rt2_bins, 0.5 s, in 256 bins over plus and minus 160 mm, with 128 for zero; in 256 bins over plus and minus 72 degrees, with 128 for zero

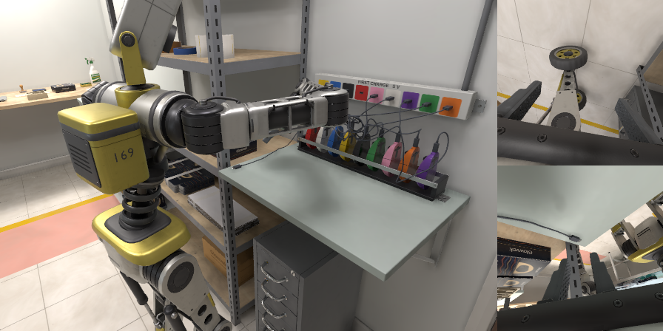R 451 -73 1047, -39 50 -77, -79 -61 1, 30. L 145 336 523, -23 -31 -92, 96 -24 -16, 110. Base. Camera -333 -665 1408, 68 59 -43, 64 -77 -3

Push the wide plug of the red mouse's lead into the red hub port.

0 93 194 68 129 129 171 186 128 128 128 128 128 128 0 128 128 128
